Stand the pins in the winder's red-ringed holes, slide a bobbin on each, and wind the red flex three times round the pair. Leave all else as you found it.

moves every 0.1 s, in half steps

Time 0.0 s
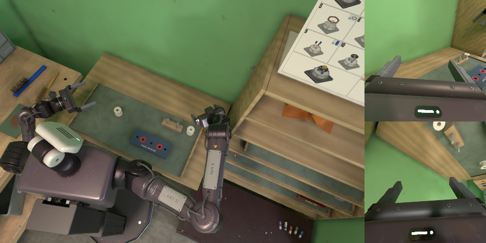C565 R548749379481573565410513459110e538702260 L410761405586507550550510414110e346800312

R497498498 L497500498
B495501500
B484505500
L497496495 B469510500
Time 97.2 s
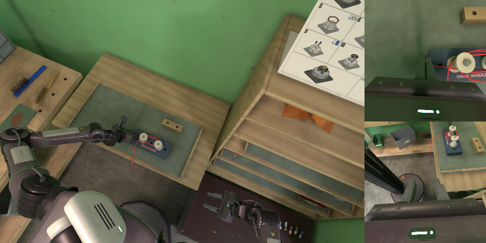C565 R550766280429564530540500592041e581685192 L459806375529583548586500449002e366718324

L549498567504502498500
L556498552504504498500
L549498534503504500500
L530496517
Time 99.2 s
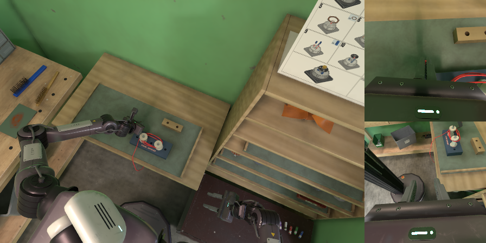C565 R550766280429564530540500592041e581685192 L470806386531582549585500447002e378723329

hold
hold
hold
hold
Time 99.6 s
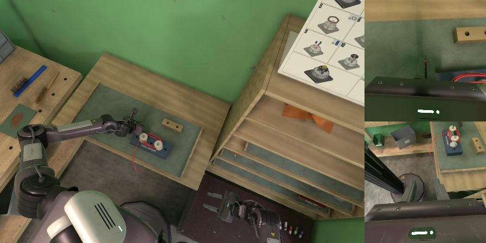C565 R550766280429564530540500592041e581685192 L470806386531582549585500447002e378723329

hold
L497498500500500500528
hold
hold
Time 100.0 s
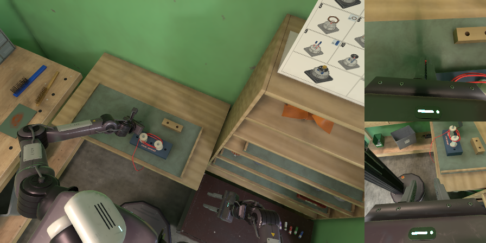C565 R550766280429564530540500592041e581685192 L470805386531582549585500447010e378723329

L498500499
hold
hold
L497496498
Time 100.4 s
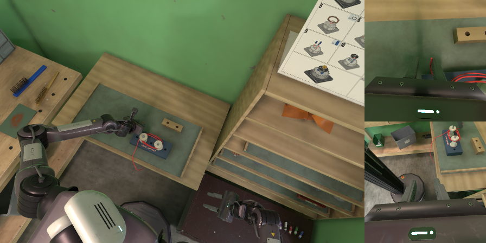C565 R550766280429564530540500592041e581685192 L470806386531582549585500447030e378723329

L495480493
L492460491
L487446487
L478438483
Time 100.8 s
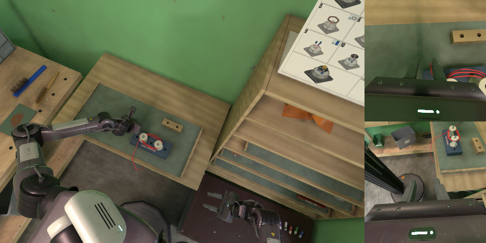C565 R550766280429564530540500592041e581685192 L468797384531582549585500447030e375721329

L463438478
L447442476
L435446476
L430452475
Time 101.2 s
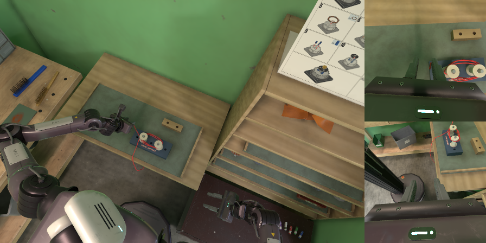C565 R550766280429564530540500592041e581685192 L457784379531582549585500447030e364712325

L441464478
L458474485
L478486493
L491494498
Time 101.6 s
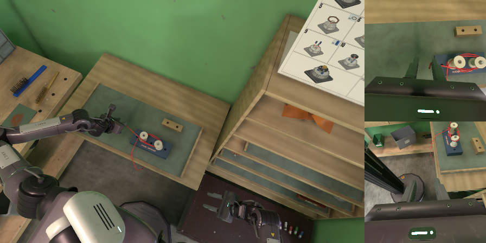C565 R550766280429564530540500592041e581685192 L449779376531582549585500447030e356705320

hold
hold
hold
hold
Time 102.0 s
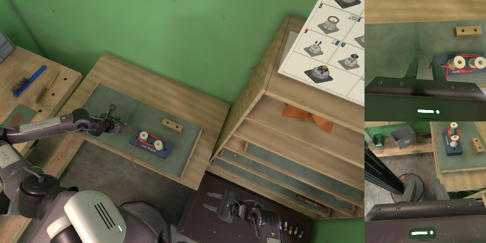C565 R550766281429564530540500592041e581685192 L449779376531582549585500447030e356704320

hold
hold
hold
hold
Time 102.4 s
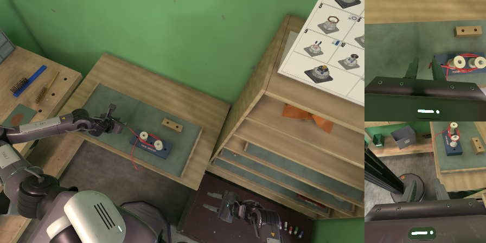C565 R550766280429564530540500592041e581685192 L449779376531582549585500447030e356705320

hold
hold
hold
hold
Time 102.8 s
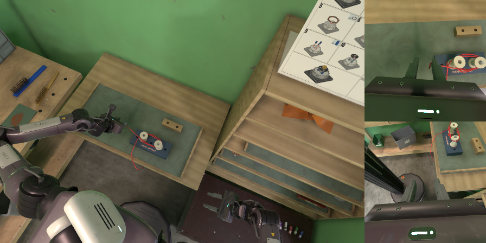C565 R550766280429564530540500592041e581685192 L449779376531582549585500447030e356705320

hold
hold
hold
hold
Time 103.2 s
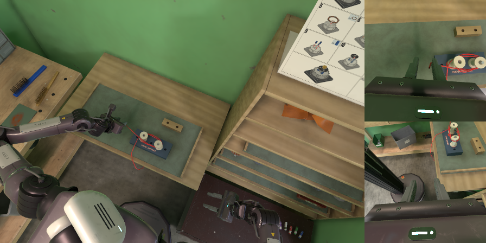C565 R550766280429564530540500592041e581685192 L449779376531582549585500447030e356705320

hold
hold
hold
hold
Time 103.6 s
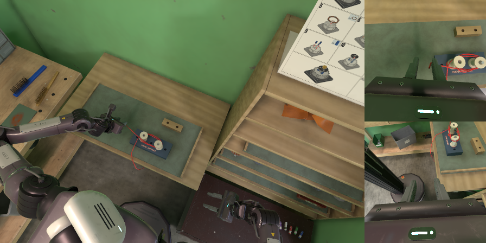C565 R550766280429564530540500592041e581685192 L449779376531582549585500447030e356705320

hold
hold
hold
hold
L498502499500500500470
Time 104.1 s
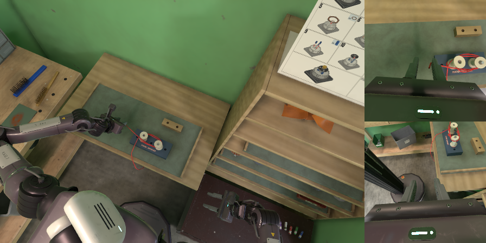C565 R550766280429564530540500592041e581685192 L449779376531582549585500447030e356705320

L500504497
L502508497
L504510495
L505512494
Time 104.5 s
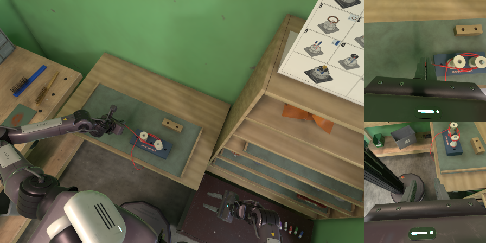C565 R550766280429564530540500592041e581685192 L450781375531582549585500447002e357706320

L504516495
L499526504500496500500
L496536515499492502500
L498544519499490502500
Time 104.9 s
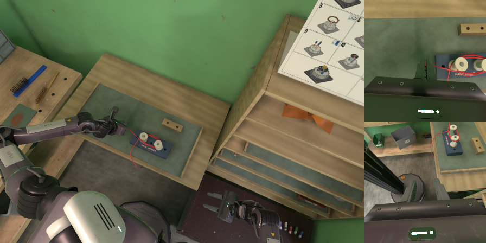C565 R550766280429564530540500592041e581685192 L451788377528582549587500450002e359709321

L501548521500492500500
L507548523500494500500e526524516
L511546524500498500500
L517538524
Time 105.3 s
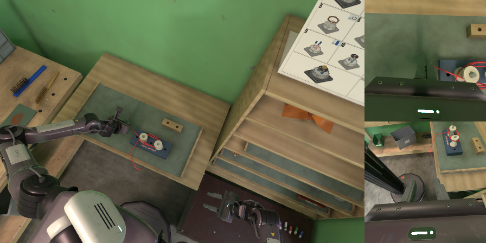C565 R550766280429564530540500592041e581685192 L453799383526583550588500453002e364714324

L522532520501502498500
L525528517
L525526517501504498500
L523520516
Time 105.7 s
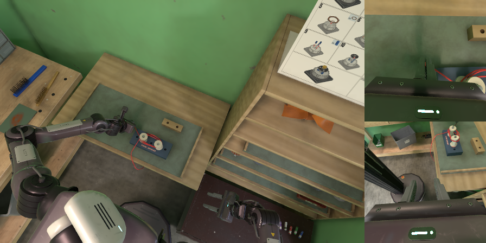C565 R550766280429564530540500592041e581685192 L459805387528582550587500451002e370719326

L520516513503502500500
L512510507
hold
hold
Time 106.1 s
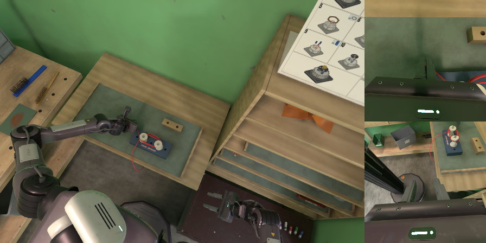C565 R550766280429564530540500592041e581685192 L461807389528582550587500451002e373722327

hold
hold
hold
hold
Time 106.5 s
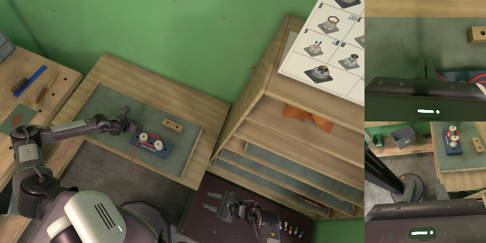C565 R550766280429564530540500592041e581685192 L461807389529582550587500451002e373722327

hold
hold
hold
hold
